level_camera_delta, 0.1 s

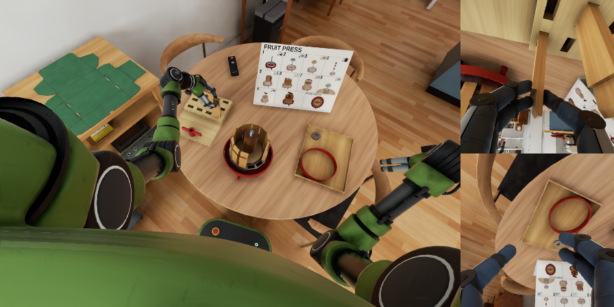R 552 619 250, -3 95 32, -100 0 -9, 55, tips 0 -36 145, 12 36 147, -12 35 147. L -69 754 622, 63 75 -18, 26 1 96, 6, tips 0 11 144, 12 -13 147, -12 -12 146. Base. Camera 1619, 0 91 43, 100 0 0

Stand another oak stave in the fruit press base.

R500500500500500500501t500499500i500500500m500500500 L500482500501500500494t500479489i500521490m500517492 B500500500
